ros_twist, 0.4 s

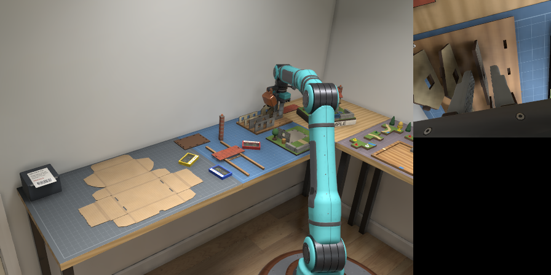R 764 -451 55, -1 0 -100, -100 0 1, 24. Base. Camera -553 1078 942, 69 -55 -47, -61 -79 3

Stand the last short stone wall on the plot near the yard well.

twist: {linear: {x: 0.000, y: -0.002, z: 0.000}, angular: {x: 0.00, y: 0.00, z: 0.00}}
gripper: {position: 0.000}
cmd_vel: {linear: {x: 0.000, y: 0.000}, angular: {z: 0.000}}
